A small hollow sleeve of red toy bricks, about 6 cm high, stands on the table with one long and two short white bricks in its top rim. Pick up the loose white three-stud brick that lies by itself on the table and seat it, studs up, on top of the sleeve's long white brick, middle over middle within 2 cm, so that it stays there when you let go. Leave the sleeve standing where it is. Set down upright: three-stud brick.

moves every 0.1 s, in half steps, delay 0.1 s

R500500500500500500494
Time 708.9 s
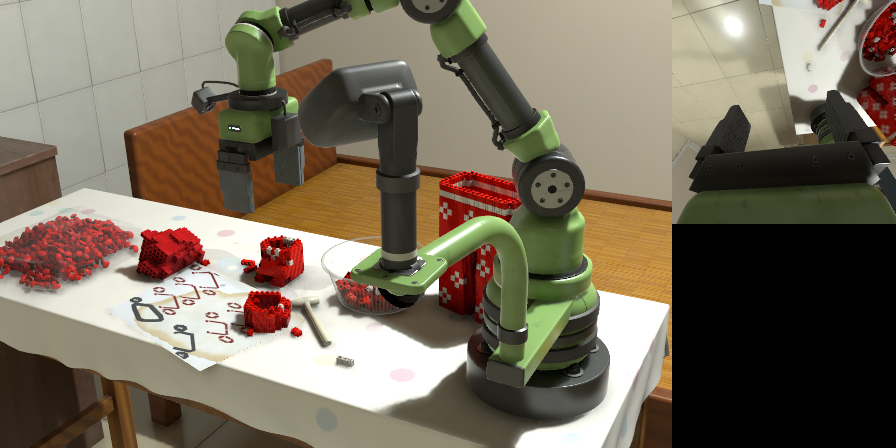C522 R475586491500600500551500586094

R508510502
R521526507498500499489
R533542511497498501500
R542556515495498504483
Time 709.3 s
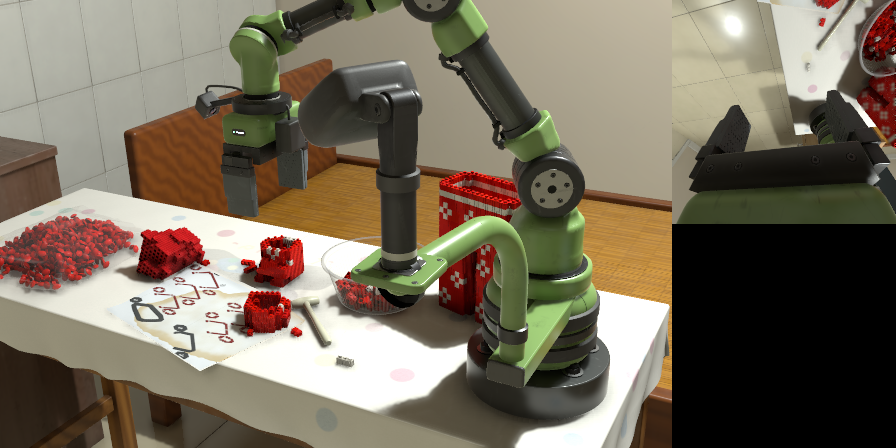C522 R477589492500600499551501586093

R544560514495500509500
R543560513497502514494
R538558513499502515500
R535556511500504518495
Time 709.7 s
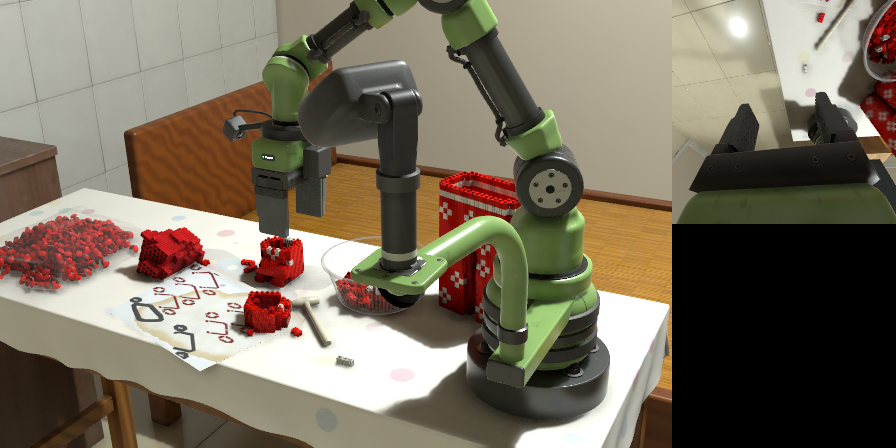C522 R484599494494600497550506586071

R532554512500506518500
R528552510501506519494
R527552510504506518500
R525554509507506517495
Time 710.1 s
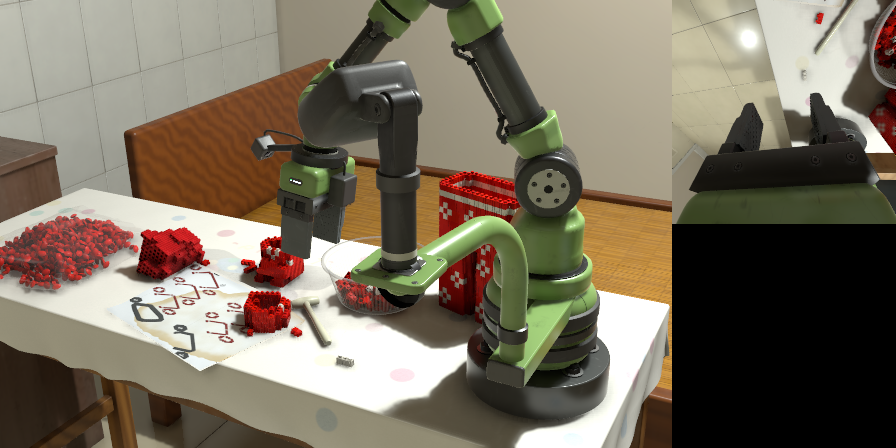C522 R489607496484599498552510585060

R525556509508506515500
R523558508509506514494
R523560508510504512500
R523564508513502509494
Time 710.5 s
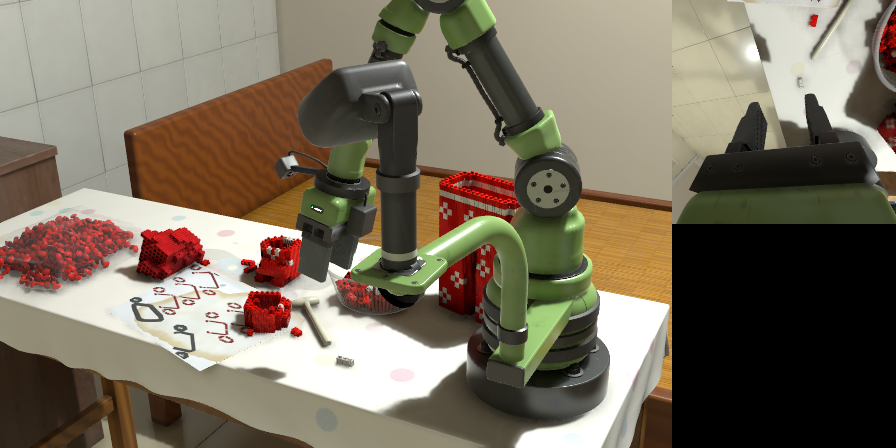C522 R492615497477597502554511583049

R521570507515500506500
R520576508517496502495
R519580508516494499500
R518580505515492497500
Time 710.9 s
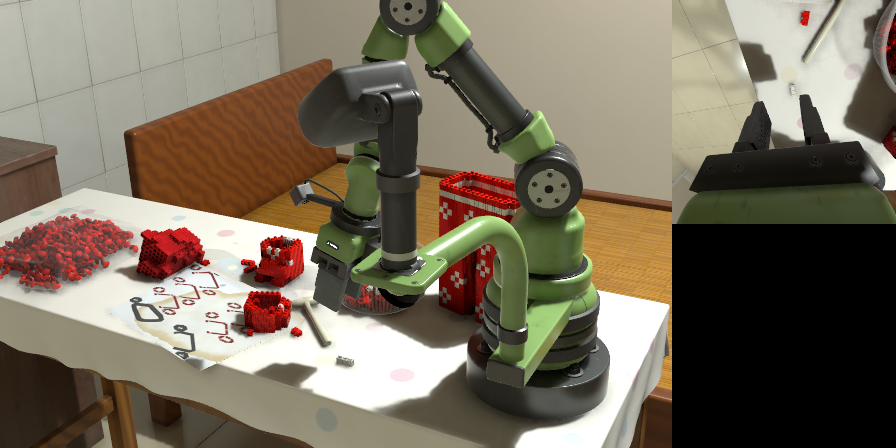C522 R495627498474596510553506584038

R514562503511494497500
R508538502
hold
hold
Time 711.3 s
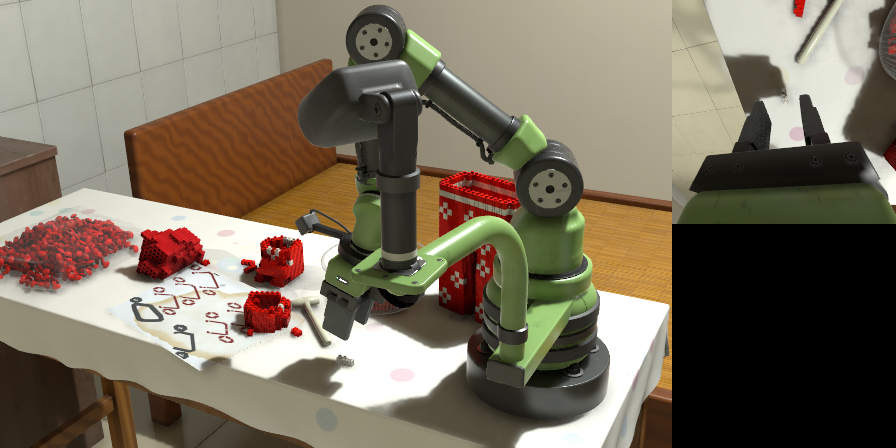C522 R497636498475596514551501586038

hold
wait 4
R492518503
R485538503500498500490
R482554504
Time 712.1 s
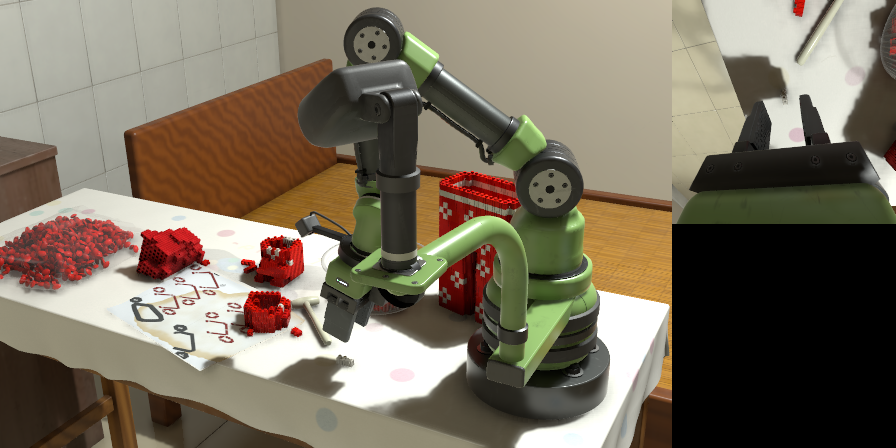C522 R497637498475596514551500586038

R484556505500496500496
R489548503
R495536502500498500495
R497522501
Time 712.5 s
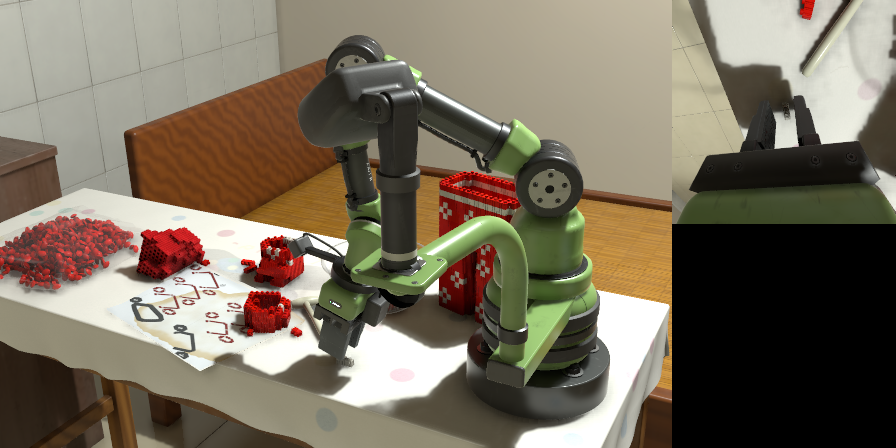C522 R494646499475596514549500587021

R500512500
R500506500
hold
hold
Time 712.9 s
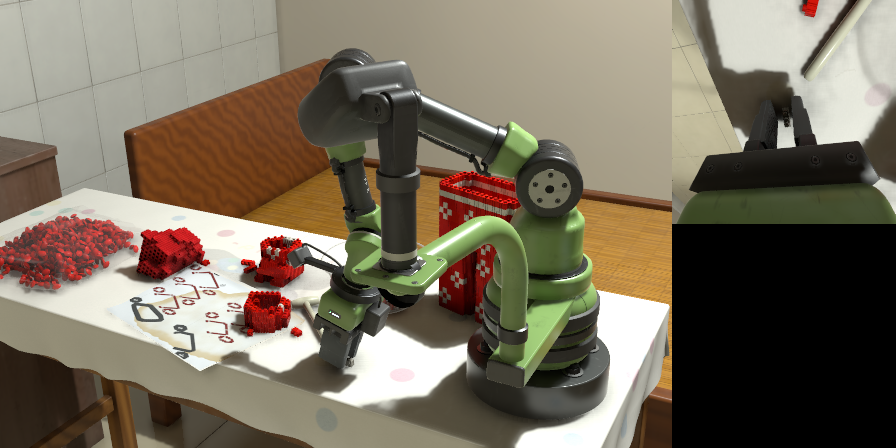C522 R494648499475596514549500587021

R500500500500500500495
hold
R500500500500500500484
hold
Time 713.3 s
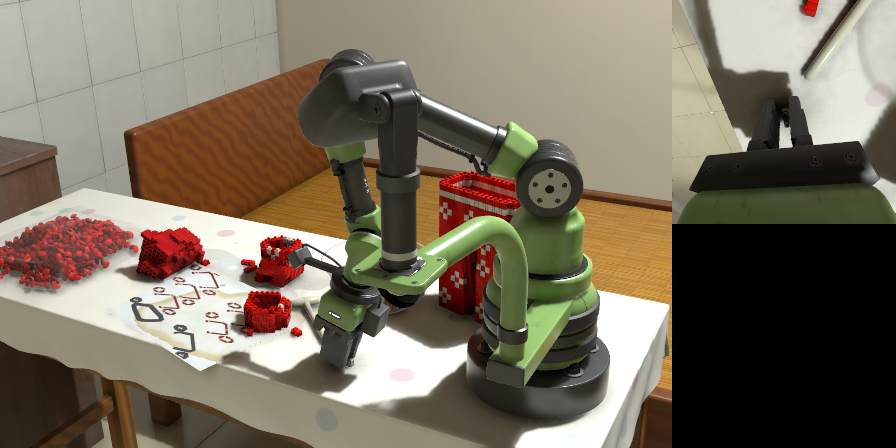C522 R494648499475596514549500587016

hold
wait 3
R500476504499500502500
R497448510
R491420529497504505500
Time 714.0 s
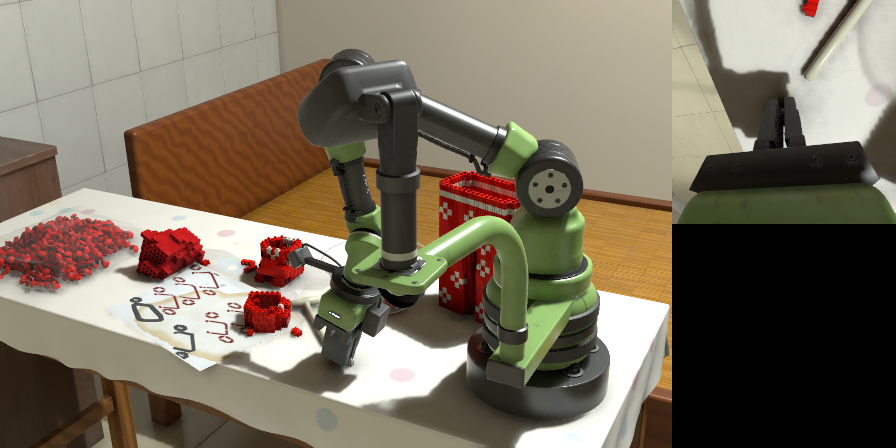C522 R494648499474596514549501587006

R487404550498510508500
R480404576498514508500
R475414595499516506500
R470430613499516502500
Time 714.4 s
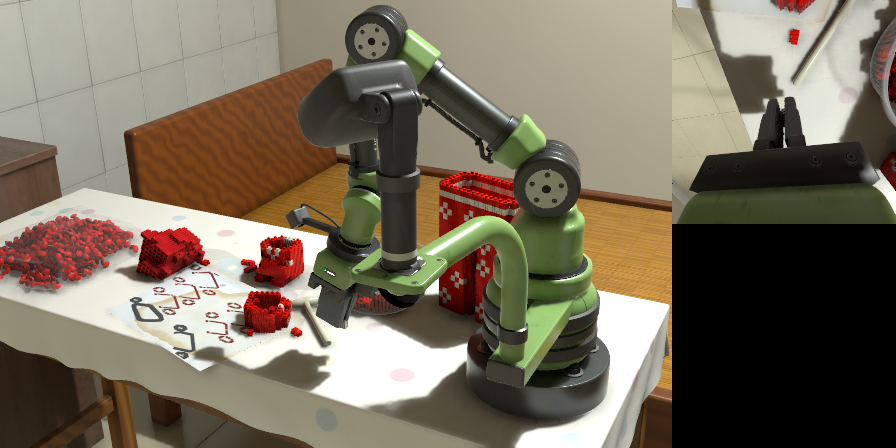C522 R492632508472595514553504585007

R468444621498514499500
R465458626
R466470629499506497500
R467482627500504496500
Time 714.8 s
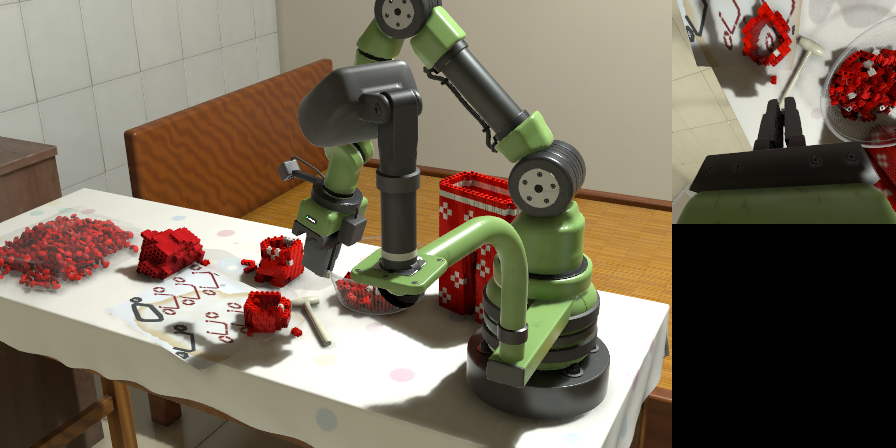C522 R486623526473595514559505581006

R467490623500502496500
R468496617500500496500
R469500610502496496500
R471504602502496496500
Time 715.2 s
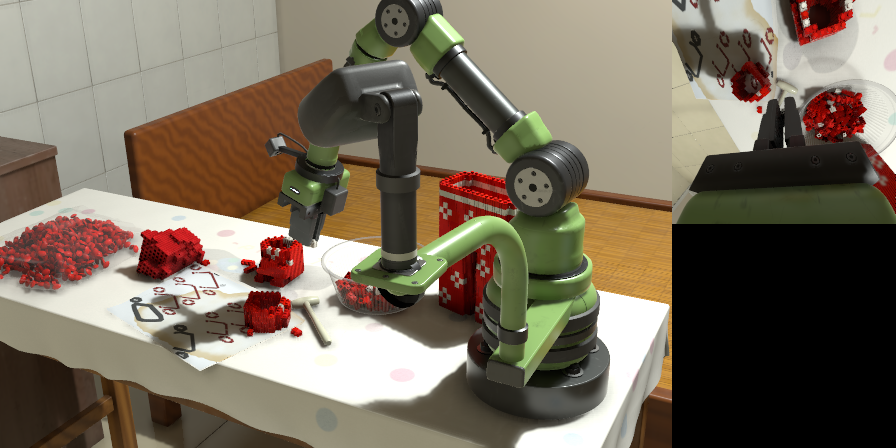C522 R482622543475596514560504580006

R472508596502494496500
R473512590503494499500
R473516585503494499500
R474520579504494500500
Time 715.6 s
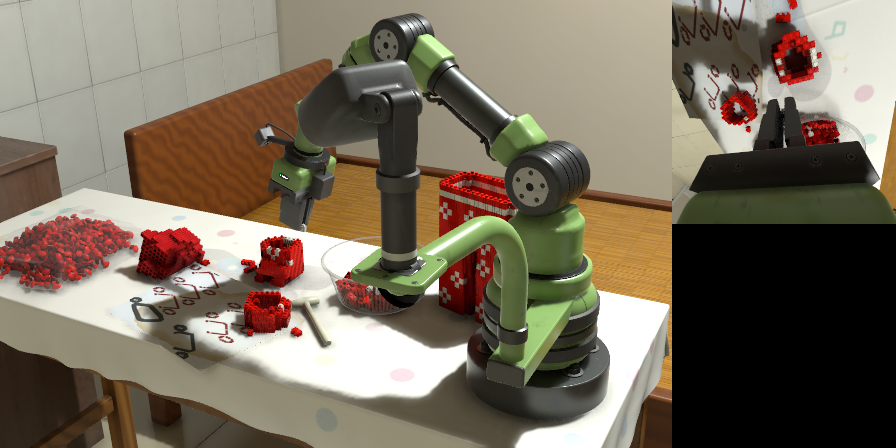C522 R477622560476596514557502582006

R476522571504494500500
R481522558504494500500
R486522544504496500500
R492516528
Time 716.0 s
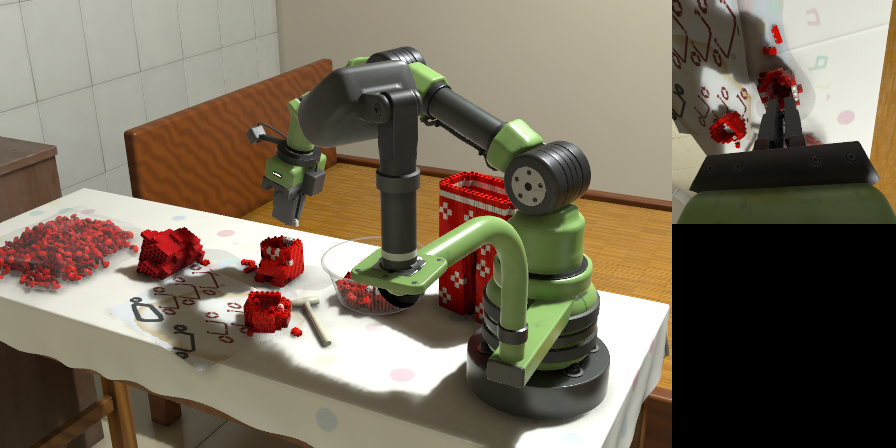C522 R473626571476596515555501584006

hold
hold
R499502502
hold
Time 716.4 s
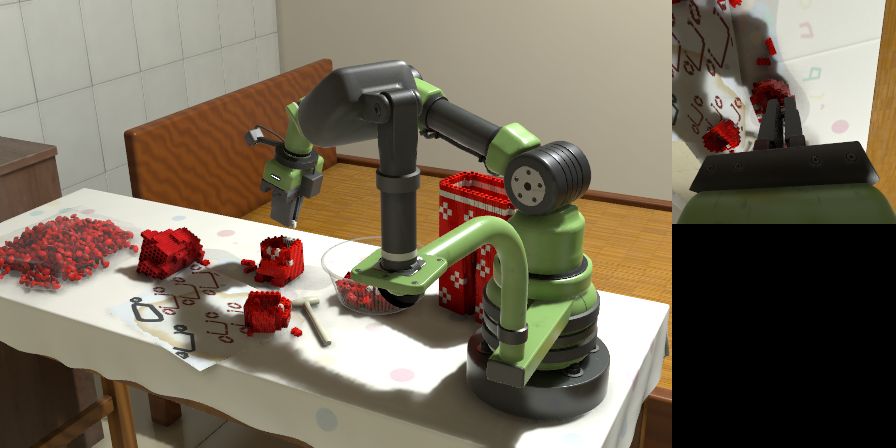C522 R472627573476596516554500584006

hold
hold
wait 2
R498508504500494500500
R496516507500490500500
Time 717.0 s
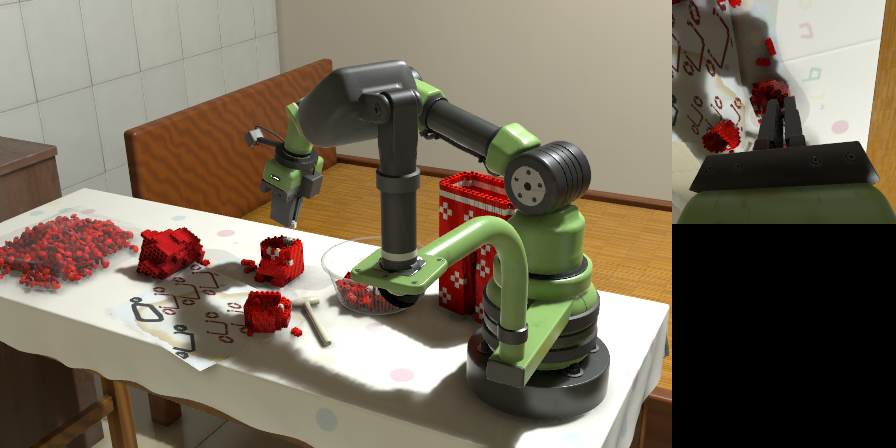C522 R472627574476596516554500584006

R496524507500490500500
R497526505
R498524504500496500500
R500522500
